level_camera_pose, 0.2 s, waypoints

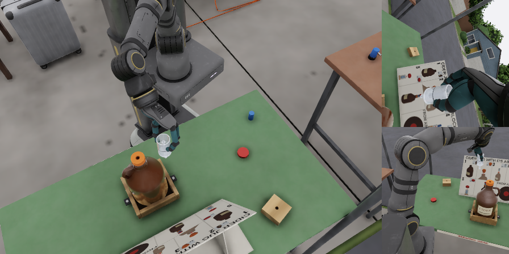R -102 707 415, -14 93 -34, 84 -7 -53, 29, tips 13 17 104, 18 58 106, 3 58 105. Base. Camera 1066, -4 84 55, 100 5 0
R474677354486593466584493447029t500500500i500500500m500500500 B500500500

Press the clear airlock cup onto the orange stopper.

R457677357485593467583494445014t501521494i499485496m501493497
